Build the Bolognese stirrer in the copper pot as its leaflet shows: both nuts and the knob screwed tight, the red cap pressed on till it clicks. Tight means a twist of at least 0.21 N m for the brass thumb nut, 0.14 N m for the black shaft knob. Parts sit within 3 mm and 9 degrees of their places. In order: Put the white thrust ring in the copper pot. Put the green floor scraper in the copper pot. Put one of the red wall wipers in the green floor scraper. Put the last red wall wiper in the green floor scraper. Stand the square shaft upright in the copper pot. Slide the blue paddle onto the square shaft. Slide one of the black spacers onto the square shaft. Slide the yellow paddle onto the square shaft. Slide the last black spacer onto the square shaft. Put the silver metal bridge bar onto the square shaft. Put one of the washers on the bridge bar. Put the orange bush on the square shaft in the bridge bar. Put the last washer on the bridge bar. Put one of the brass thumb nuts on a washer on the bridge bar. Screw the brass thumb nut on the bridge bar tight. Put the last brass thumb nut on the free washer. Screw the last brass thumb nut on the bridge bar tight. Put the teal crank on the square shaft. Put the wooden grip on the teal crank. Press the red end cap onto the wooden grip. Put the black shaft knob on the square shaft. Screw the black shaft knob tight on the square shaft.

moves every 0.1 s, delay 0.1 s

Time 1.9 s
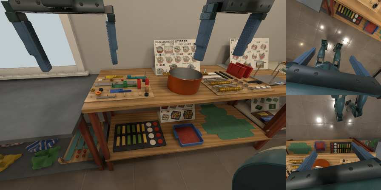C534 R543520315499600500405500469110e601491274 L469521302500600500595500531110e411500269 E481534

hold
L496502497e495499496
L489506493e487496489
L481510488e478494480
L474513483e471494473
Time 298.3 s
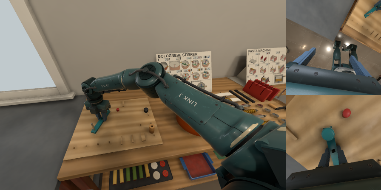C536 R443620351500600500597500476023e506541320 L415548262500600499592500540110e370520209 E476536

R519476502500504500500
R531474502500507500500
R543474503500510500500
R551474503500513500500
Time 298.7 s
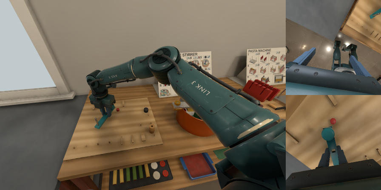C536 R452611352500600501595500468023e515531324 L415548262500600499592500540110e370520208 E476536

R557475504499516500500e557474510
R559476504499517500500e560480507
R559478504499518499500e561485502
R559479504500519499500e559491499
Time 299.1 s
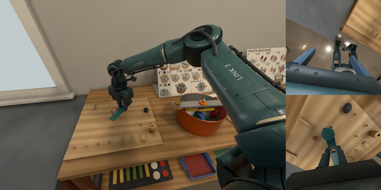C537 R475600353499600500585501448023e539520328 L415548262500600499592500540110e370520208 E476536

R560480504500521499500
R560481504500521500500e560500492
R561482504499521500500
R561483505499521500500e556507485
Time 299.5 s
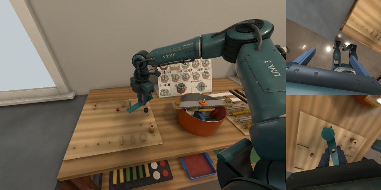C536 R500592355499600500566501425023e564516325 L415548262500600499592500540110e370520209 E476536

R561483505500522499500e553510482
R561483504500521499500
R561485504499520499500
R561486504499519499500e542517476
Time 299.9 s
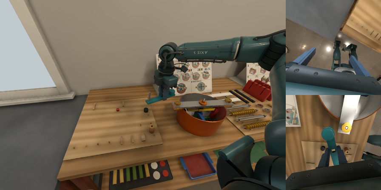C536 R526585357499600500541501409023e587520318 L415548262500600499592500540110e370520208 E476536

R561487505500518499500
R560488505500516500500
R555490504500513500500
R548493503500511499500
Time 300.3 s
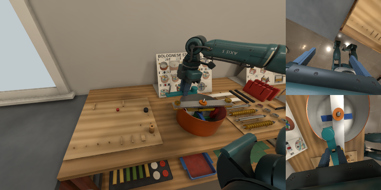C536 R550579358499600500517501402023e603527307 L415548262500600499592500540110e370520209 E476536

R540496503499508499500
R533499503499506499500
R524503502500504500500
R515505501
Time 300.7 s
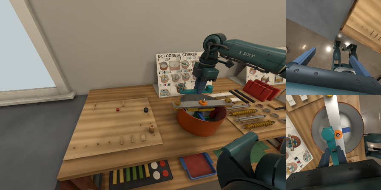C536 R566578360500600500506500400023e610533300 L415548262500600499592500540110e370520208 E476536

R508504501
R503501501500501499500
R500500500
hold
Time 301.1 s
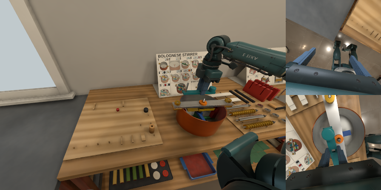C536 R569580360500600500505500400023e612535298 L415548262500600499592500540110e370519209 E476536

hold
hold
R504501494
R509503488
R511503485
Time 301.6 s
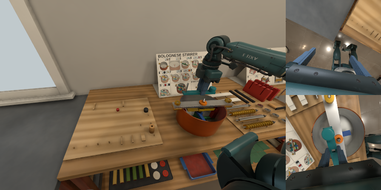C537 R570580359500600500505500400023e612536298 L415548262500600499592500540110e370519208 E476536

R509503487500499500500
R505505492
R502508497
R500512500
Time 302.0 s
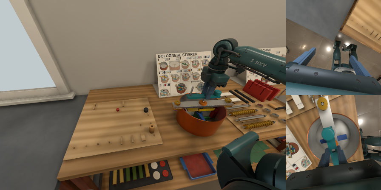C536 R573582354500600500506500400023e616540293 L415548262500600499592500540110e370520209 E476536

R500514501
R500512500
R500509500
R500507500
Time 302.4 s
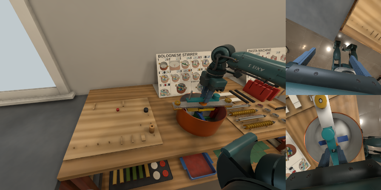C536 R574587354500600500506500400023e616541292 L415548262500600499592500540110e370519209 E476536

R500506500
hold
hold
hold
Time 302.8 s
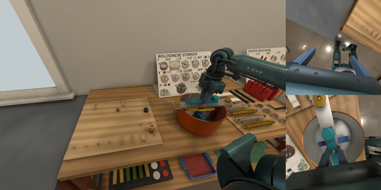C536 R574589354500600500506500400023e616542292 L415548262500600499592500540110e370519209 E476536

R500501500500500500515
R500501500500500500510
hold
hold
hold
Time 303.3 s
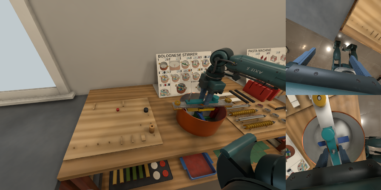C536 R574590354500600500506500400033e616542292 L415548262500600499592500540110e370520209 E476536

hold
R500490500
R500479500
R499467500
R497461499
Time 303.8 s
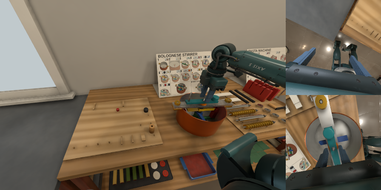C536 R574586354500600500506500400033e616541293 L415548262500600499592500540110e370520209 E476536

R486459495500495500500
R472464490499489500500
R457483486500484500500e489481513
R448505483500480500508e488484514
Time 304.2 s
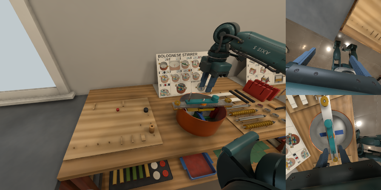C536 R565568351500600500516500401033e613536296 L415548262500600499592500540110e370520209 E476536

R445519481500475500500e485485516
R446526481499473500500
R447530482500472500500
R448533483500471501500
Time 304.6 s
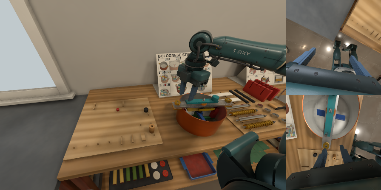C536 R543576343501600500550499413041e607529303 L415548262500600499592500540110e370519209 E476536

R449534483500472501500
R452535484500474501500e466492526
R457534486500478501500
R463532489500482501500
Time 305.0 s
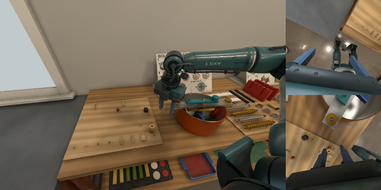C536 R522590336501600500579500439041e595525314 L415548262500600499592500540110e370519209 E476536

R471529491500487501500
R478525493500491501500
R486520495500495500500
R492515498500497500500
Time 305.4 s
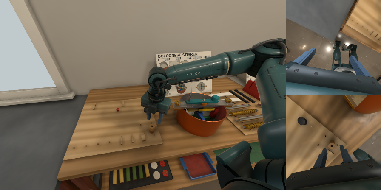C536 R510602333500600500589500454041e583526322 L415548262500600499592500540110e370519209 E476536

R497509499
hold
hold
hold
R499506501
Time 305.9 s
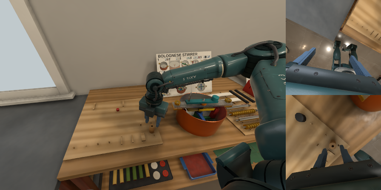C536 R509605332500600500589500455041e581528323 L415548262500600499592500540110e370519209 E476536

R499514502
R499520502
R500520501e496504503
R500517500
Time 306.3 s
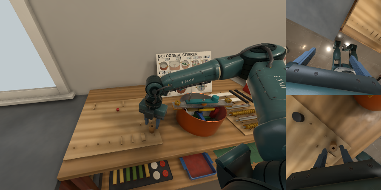C536 R509610333500600500589500455041e579530324 L415548262500600499592500540110e370519209 E476536

R500512500
R500507500
hold
hold
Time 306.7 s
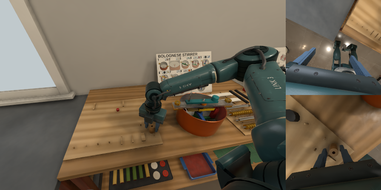C536 R509615333500600500589500455041e578531325 L415548262500600499592500540110e370519209 E476536

R500500500500500500475
hold
hold
hold
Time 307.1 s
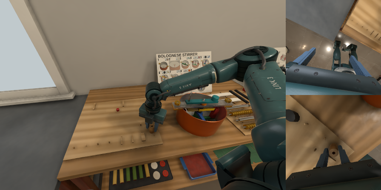C536 R509615333500600500589500455027e578531325 L415548262500600499592500540110e370520209 E476536

hold
hold
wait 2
R502491501500500500490
R506482502500499500500
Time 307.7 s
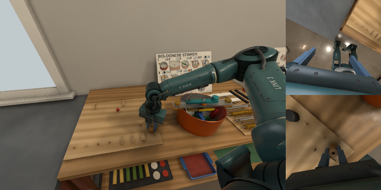C536 R509615333500600500589500455024e578531325 L415548262500600499592500540110e370519209 E476536

R513474505500496500500
R520469508500493500500
R527463511500490500500
R533459514499487500500
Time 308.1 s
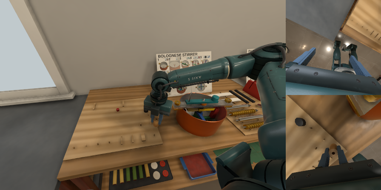C536 R515603335500600500592500462024e585528321 L415548262500600499592500540110e370520209 E476536

R537457516499484500500
R538457516500483500500
R538458516500483500500
R537460516499484500500e519499482
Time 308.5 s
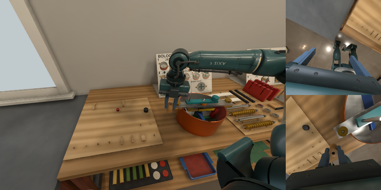C536 R531585342499600500599501483024e598528312 L415548262500600499592500540110e370520209 E476536

R534465515499486499500e514499486
R531470513500489499500e510499489
R526475511500492499500
R521480509500495500500
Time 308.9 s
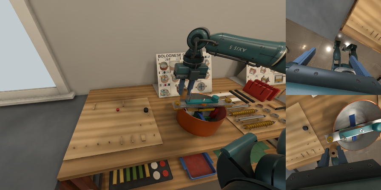C536 R545571348499600500600501502024e605528305 L415548262500600499592500540110e370520209 E476536

R516487507500497500500
R512492505
R507496503
hold
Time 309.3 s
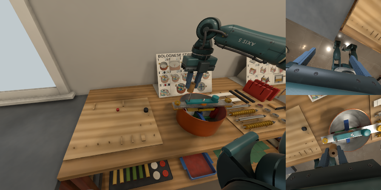C536 R551566350500600500600501506024e607529303 L415548262500600499592500540110e370520209 E476536

hold
hold
R503502503
R506504505
R507505506
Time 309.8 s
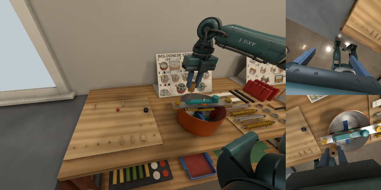C536 R552566351500600500600500506024e607529303 L415548262500600499592500540110e370520209 E476536

R506504505
R504505503
R501508501
R500509500
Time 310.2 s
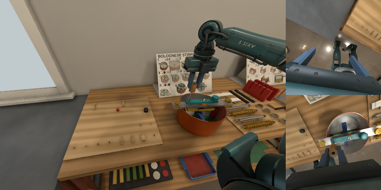C536 R554568353500600500600500506024e608530303 L415548262500600499592500540110e370520209 E476536

R500508500
R500505500
hold
hold
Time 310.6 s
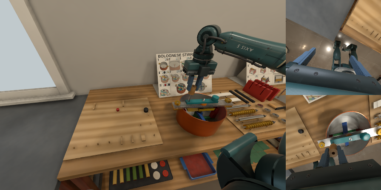C536 R554571353500600500600500506024e608531302 L415548262500600499592500540110e370519209 E476536

hold
R500507500
R500515500
R500521500
R500522500
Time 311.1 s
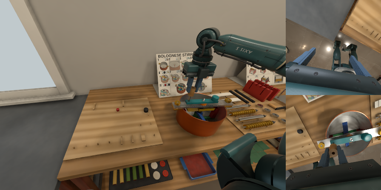C536 R554574353500600500600500506024e609532302 L415548262500600499592500540110e370520209 E476536

R500519499
R500513500
R500507500
hold
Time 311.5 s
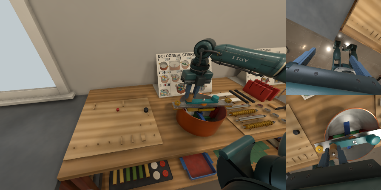C536 R554582353500600500600500506024e609534302 L415548262500600499592500540110e370520209 E476536

hold
hold
R500500500500500500515
R500500500500500500512
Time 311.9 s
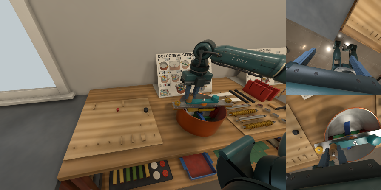C536 R554583353500600500600500506024e609534302 L415548262500600499592500540110e370520209 E476536

hold
hold
hold
hold
R500490500
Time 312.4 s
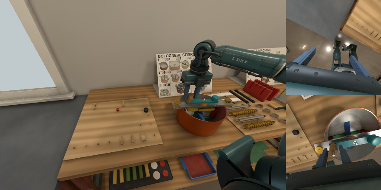C536 R554583353500600500600500506036e609534302 L415548262500600499592500540110e370520209 E476536

R499480500
R492472502
R483472503e486480511
R465486506e477477519
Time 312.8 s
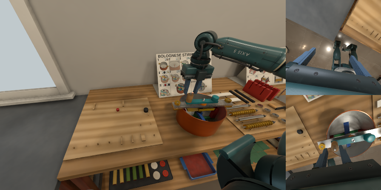C536 R552574353499600500600501506036e608532303 L415548262500600499592500540110e370520209 E476536

R449502509500500499496
R441515511
R440520512
R441523511501500501500
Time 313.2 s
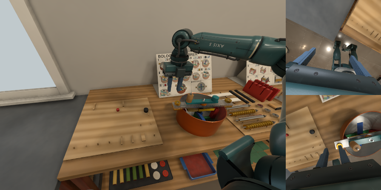C536 R531576357501600499600499506032e595524313 L415548262500600499592500540110e370520208 E476536

R441524511
R441525511e448500523
R442525511e447502519
R443526511e445506516
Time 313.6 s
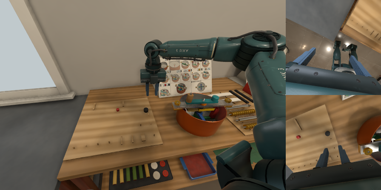C536 R506586362500600499600500507032e575522324 L415548262500600499592500540110e370519209 E476536

R443527511
R443528510501500500500
R445527510
R450525510
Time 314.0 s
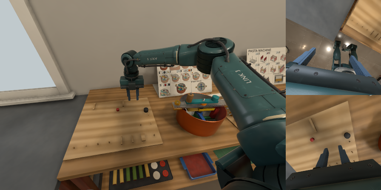C536 R483597366501600499600499507032e550527330 L415548262500600499592500540110e370519209 E476536

R456523509
R464520507
R471517506
R479513505
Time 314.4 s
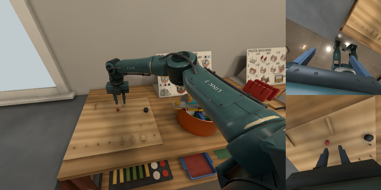C536 R465606369501600499600500507032e529536329 L415548262500600499592500540110e370519209 E476536

R486510504
R493506502
hold
hold
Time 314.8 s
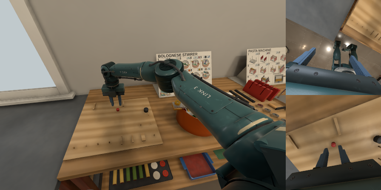C536 R460610370500600500600500506032e520541327 L415548262500600499592500540110e370519209 E476536

hold
R501507501
R501514500
R501520500
R500520500
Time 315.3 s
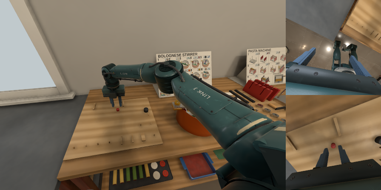C536 R460613370500600500600500506032e520542327 L415548262500600499592500540110e370519209 E476536

R500518500
R500513500
hold
R500502500
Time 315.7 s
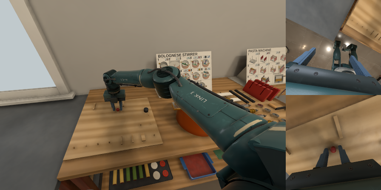C536 R460620370500600500600500506032e519546326 L415548262500600499592500540110e370519209 E476536

hold
R500500500500500500476
hold
hold
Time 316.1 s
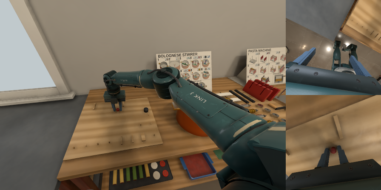C536 R460620370500600500600500506022e519547326 L415548262500600499592500540110e370519209 E476536

hold
hold
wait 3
R502491500
R506482499
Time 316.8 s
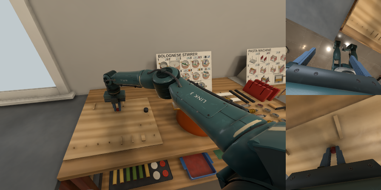C536 R460620370500600500600500506017e519547326 L415548262500600499592500540110e370519209 E476536

R516475497
R527472494
R540470492
R548469490
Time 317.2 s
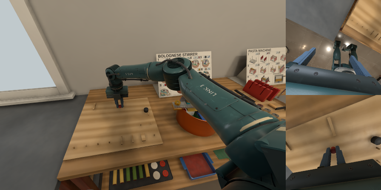C536 R467611369500600501600500507017e529539330 L415548262500600499592500540110e370519209 E476536

R552469489
R554470488e557475496
R555472487
R556473487
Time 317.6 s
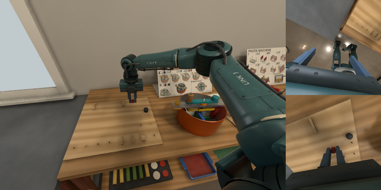C536 R487598364500600501600500507017e553527330 L415548262500600499592500540110e370520209 E476536

R556474488
R557475488
R557476488
R557476488
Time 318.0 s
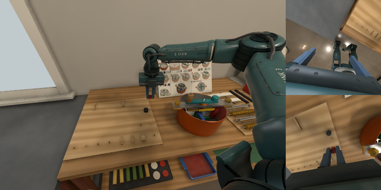C536 R511587359500600501600500507017e577523324 L415548262500600499592500540110e370520209 E476536

R556477488
R555478488499500500500
R551481489
R545484490
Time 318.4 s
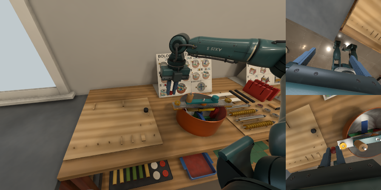C536 R534577354499600501600501506017e597525312 L415548262500600499592500540110e370520209 E476536

R537487492
R531490494
R524494496499500499500
R516497497
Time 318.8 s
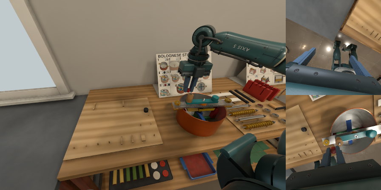C536 R550571351499600501600500506017e607530303 L415548262500600499592500540110e370520209 E476536

R508499498
R503500499
hold
hold
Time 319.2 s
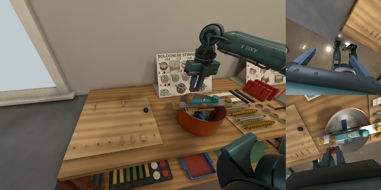C536 R555570350500600500600500506017e610532301 L415548262500600499592500540110e370520209 E476536

R500502504
R500504507e497494502
R500505508e497494502
R499504507e498498502
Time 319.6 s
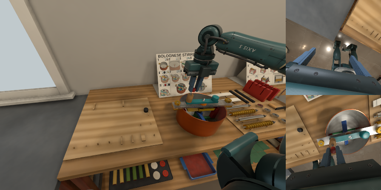C536 R555571351500600500600500506017e609531301 L415548262500600499592500540110e370519209 E476536

R500506504
R500507502
R500508500
R500507500
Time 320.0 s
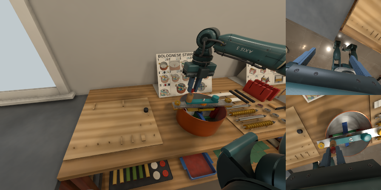C536 R555574353500600500600500506017e608531302 L415548262500600499592500540110e370519209 E476536

R500506500
R500506500
hold
hold
